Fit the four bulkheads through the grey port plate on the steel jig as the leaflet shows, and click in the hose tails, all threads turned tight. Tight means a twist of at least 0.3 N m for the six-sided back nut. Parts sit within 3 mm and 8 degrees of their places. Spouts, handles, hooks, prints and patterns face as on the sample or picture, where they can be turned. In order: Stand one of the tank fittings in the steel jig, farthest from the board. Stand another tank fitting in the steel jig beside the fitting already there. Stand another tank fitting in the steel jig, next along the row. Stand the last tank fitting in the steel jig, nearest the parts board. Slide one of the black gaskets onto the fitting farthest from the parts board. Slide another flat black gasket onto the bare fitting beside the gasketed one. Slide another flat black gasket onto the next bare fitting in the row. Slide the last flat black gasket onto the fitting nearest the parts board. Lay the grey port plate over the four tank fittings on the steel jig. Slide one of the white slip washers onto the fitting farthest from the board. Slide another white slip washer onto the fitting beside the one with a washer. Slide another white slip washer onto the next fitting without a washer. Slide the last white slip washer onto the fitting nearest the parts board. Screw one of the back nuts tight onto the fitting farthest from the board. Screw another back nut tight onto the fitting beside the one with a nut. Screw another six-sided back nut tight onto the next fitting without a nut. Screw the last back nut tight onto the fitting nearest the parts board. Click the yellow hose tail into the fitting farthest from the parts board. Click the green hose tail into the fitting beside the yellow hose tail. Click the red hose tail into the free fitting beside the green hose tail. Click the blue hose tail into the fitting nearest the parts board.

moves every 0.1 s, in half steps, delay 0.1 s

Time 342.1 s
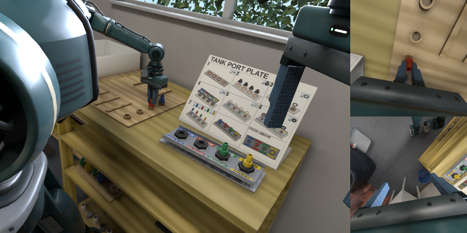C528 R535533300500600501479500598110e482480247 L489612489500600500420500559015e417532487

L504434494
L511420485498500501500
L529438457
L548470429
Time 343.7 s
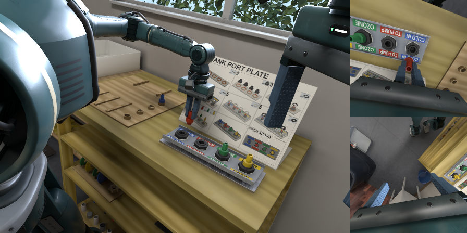C528 R535533300500600500479500598110e482480247 L526596433499600500420500559015e465535477

L541522437
L524532464
L510526487
hold
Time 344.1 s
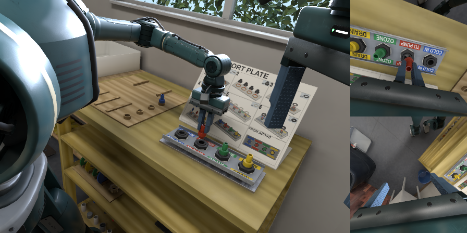C528 R535533300500600501479499598110e482480247 L535600420499600500420500560015e478538468

L500500500
hold
hold
L501504502
L502508504
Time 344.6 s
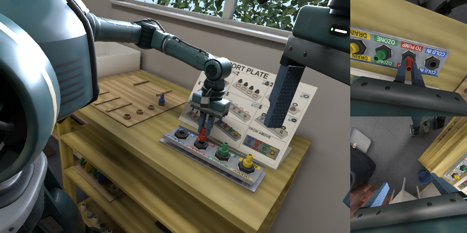C528 R535533300500600501479500598110e482480247 L536601419500600500420500560015e478538468

L501512502
L501512502
L500512500
L498512501
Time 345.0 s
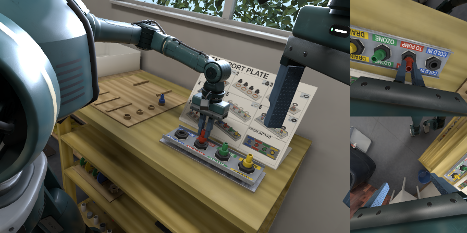C528 R535533300500600501479499598110e482480247 L536604420500600500420500560015e478539468

L498514501
L498518501
L498520501
L500524500
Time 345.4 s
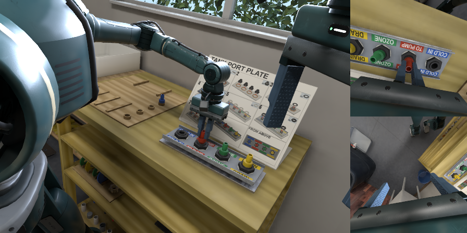C528 R535533300500600501479499598110e482480247 L536605420500600499420500560015e478540468

L500526500
L500530500
L498534501
L498538501
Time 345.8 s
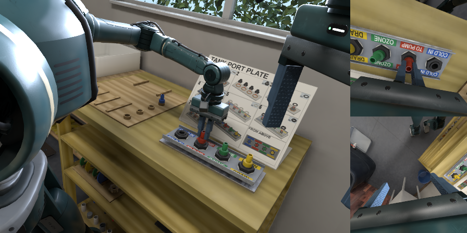C528 R535533300500600501479499598110e482480247 L536605420500600500420500559015e478540468

L498542501
L498548501
L498550501
R505502502 L503504503
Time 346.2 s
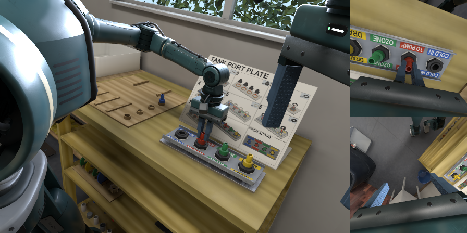C528 R534533300500600501479499598110e482480247 L536606419500600500420500559015e478541467

L501504502
hold
hold
hold
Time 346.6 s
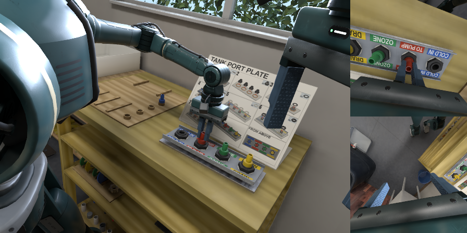C528 R535533300500600501479499598110e482480247 L536606420500600500420500560015e478541468

hold
L500500500
L500496500
hold
hold
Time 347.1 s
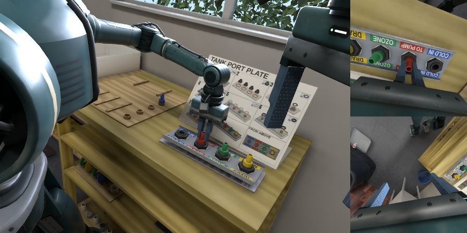C528 R535533300500600501479500598110e482480247 L536606420500600500420500560015e478541468

hold
hold
L500500500500500500512
hold
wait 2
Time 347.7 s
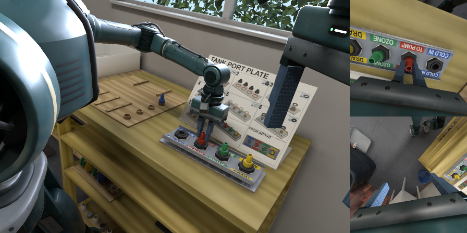C528 R535533300500600501479500598110e482480247 L536606420500600499420500560024e478541468

L498496501
L498472501
L498448505
L486448534
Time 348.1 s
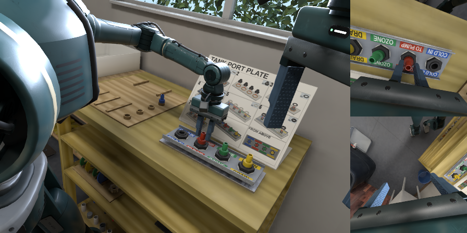C528 R535533300500600501479500598110e482480247 L536604420500600500420500560027e478540468

L469466570500500500503
L458488596e427482553
L455502604
L454510607
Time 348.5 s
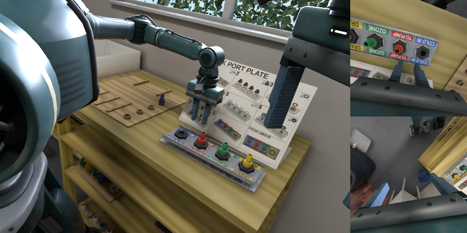C528 R535533300500600501479499598110e482480247 L530596432500600499420500560030e468536476

L454510607
L455510608
L455510608503500501500
L452512607
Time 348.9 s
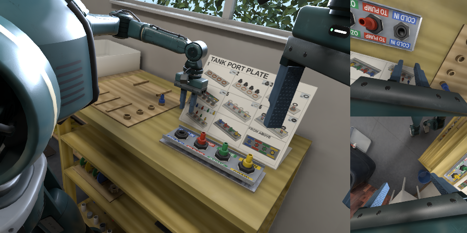C528 R535533300500600501479499598110e482481247 L521598454500600499420501560030e451535484

L452510607e436490514
L454510607e439488511
L454510607
L454510607
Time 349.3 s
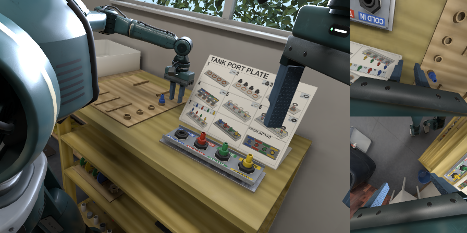C528 R535533300500600501479499598110e482480247 L512600477500600500420500560030e438534487

L455510604502500499500
L463510586
L471508565
L484504535
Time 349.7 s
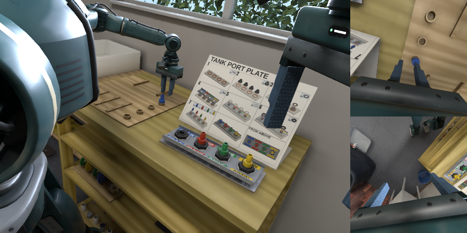C528 R535533300500600501479499598110e482480247 L503602498500600500420500560030e429534487

hold
hold
hold
hold
L496522500
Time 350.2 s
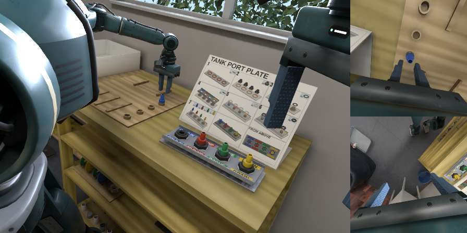C528 R535533300500600501479499598110e482480247 L501603502500600500420500560030e428533487

L492544501
L492548501
L498536501
L500520500
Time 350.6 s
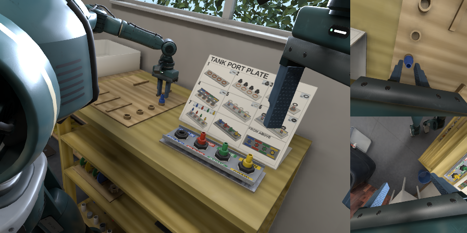C528 R535533300500600501479500598110e482480247 L500610502500600500420500560030e428535487

hold
hold
L500500500500500500478
hold
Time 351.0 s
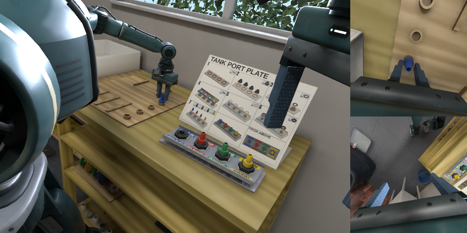C528 R535533300500600501479500598110e482480247 L500612502500600500420500560030e429535487

hold
hold
hold
hold
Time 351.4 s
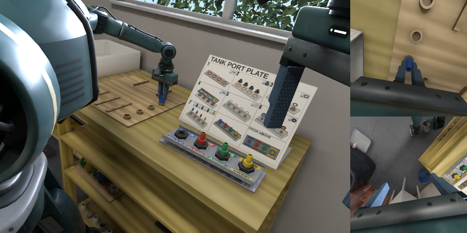C528 R535533300500600501479499598110e482480247 L500612502500600500420500560015e429535487

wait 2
L500482500
L500462500
L501432493
L507418480
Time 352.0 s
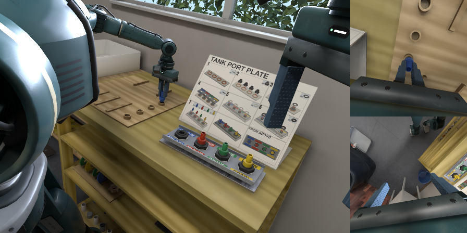C528 R535533300500600501479500598110e482480247 L500607502500600500420500560015e428534487

L517438447
L525472415
L530494398e527496502
L531500393498500501500
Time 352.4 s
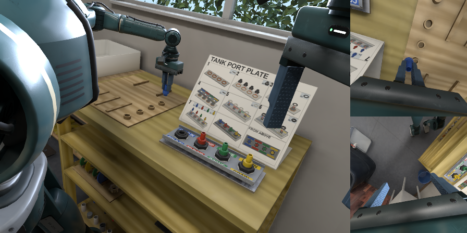C528 R535533300500600501479500598110e482480247 L503596490500600501420500560015e427533487

L531500393
L531502393
L531500393
L531500393
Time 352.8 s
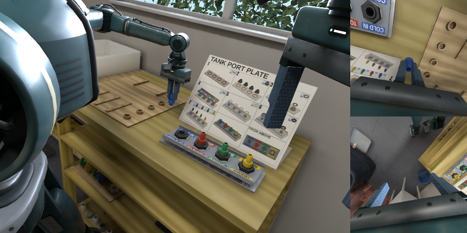C528 R535533300500600500479500598110e482480247 L509596467500600500420500560015e435533487

L531500393e564502488
L531502393
L531502393
L528508399
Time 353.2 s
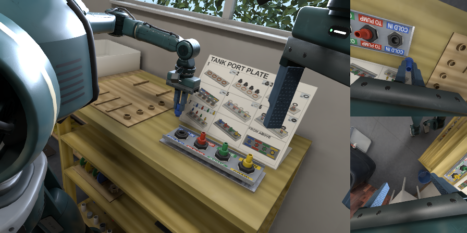C528 R535533300500600501479500598110e482480247 L515596445500600501420499560015e449534484

L521522426
L512534458
L504526483
hold
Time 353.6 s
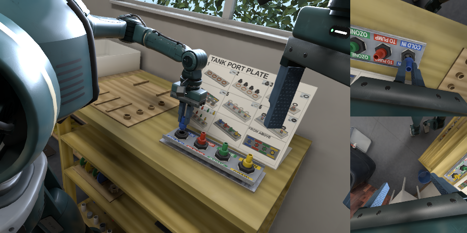C528 R535533300500600501479500598110e482480247 L519601431499600500420499560015e461538479

hold
hold
L501502502
L502508504
L501512502
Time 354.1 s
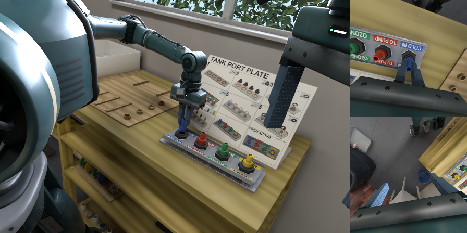C528 R535533300500600501479500598110e482480247 L519602431500600500420500560015e461538479

L501512502
L500510500
L500510500
L500512500
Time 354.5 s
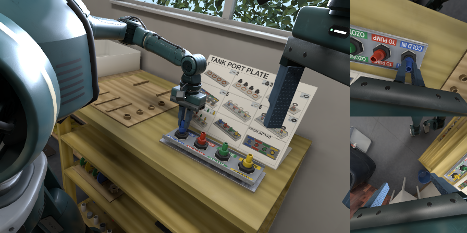C528 R535533300500600501479499598110e482480247 L519604432500600500420500560015e461539479

L500516500
L500520500
L501522502
L501524502
